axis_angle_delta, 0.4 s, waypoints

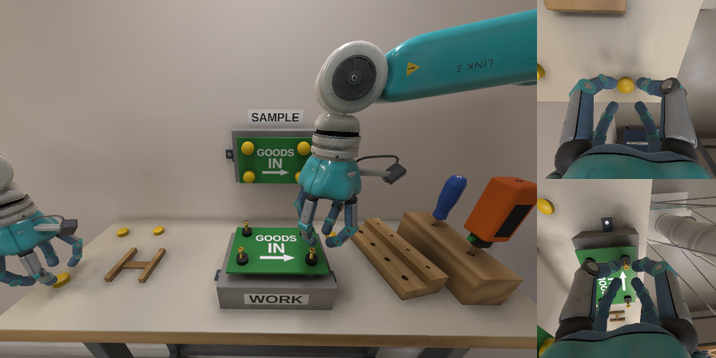R 392 -82 147, -8 4 -100, -66 75 8, 25, tips 0 -19 123, 19 0 123, 0 19 123, -19 0 123. L 411 426 38, 1 0 -100, -71 -70 0, 40, tips 0 27 123, 27 0 123, 0 -27 123, -27 0 123. Base. Head 0 25. Camera 168 0 347, 91 0 -42, 0 -100 0

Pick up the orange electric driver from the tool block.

right position: 1.2 -12.8 7.0; rotation: -0.10 -0.08 -0.99 18.1; gripper: 5.8; thumb: 0.0 -1.6 0.0; index: 1.7 0.0 0.1; middle: 0.0 1.7 0.0; ring: -1.7 0.0 0.1
left position: 0.0 0.0 0.0; gripper: 3.9; thumb: 0.0 0.0 0.1; index: 0.0 0.0 0.0; middle: 0.0 0.1 0.0; ring: 0.0 0.0 0.0
base: 0.0 0.0 0.0
head: -0.1 0.0
